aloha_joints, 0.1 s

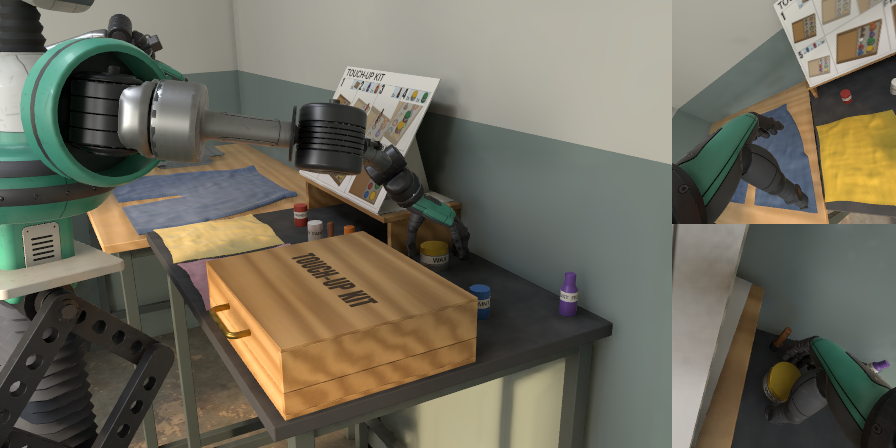R joints 83 47 -98 75 47 -58 91, 640 -327 37, 9 9 -99, 75 -66 0, 74, tips 15 3 124, 21 91 126, 4 91 125, -12 92 121, -27 91 108. L joints 88 77 -67 120 -108 78 -138, 479 287 283, 0 0 -100, -100 1 0, 96, tips 15 12 123, 21 -106 124, 4 -106 125, -13 -107 122, -28 -104 102. Torso joints 286. Base. Camera -412 -1020 509, 70 64 -31, 66 -75 -3
[1.540, 1.346, -1.166, 2.096, -1.876, 1.356, -2.401, 1.00, 0.015, 0.012, 0.123, 0.021, -0.106, 0.124, 0.004, -0.106, 0.125, -0.013, -0.107, 0.122, -0.028, -0.104, 0.102, 1.442, 0.814, -1.719, 1.303, 0.817, -1.004, 1.583, 0.77, 0.015, 0.003, 0.124, 0.021, 0.091, 0.126, 0.004, 0.091, 0.125, -0.012, 0.092, 0.121, -0.027, 0.091, 0.108, 0.286, 0.000, 0.000, 0.000]

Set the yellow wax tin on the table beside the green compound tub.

[1.540, 1.346, -1.166, 2.096, -1.876, 1.356, -2.401, 1.00, 0.015, 0.012, 0.123, 0.021, -0.106, 0.124, 0.004, -0.106, 0.125, -0.013, -0.107, 0.122, -0.028, -0.104, 0.102, 1.442, 0.814, -1.719, 1.304, 0.817, -1.004, 1.583, 0.54, 0.015, 0.016, 0.124, 0.021, 0.080, 0.126, 0.004, 0.079, 0.125, -0.012, 0.080, 0.121, -0.027, 0.080, 0.109, 0.286, 0.000, 0.000, 0.000]
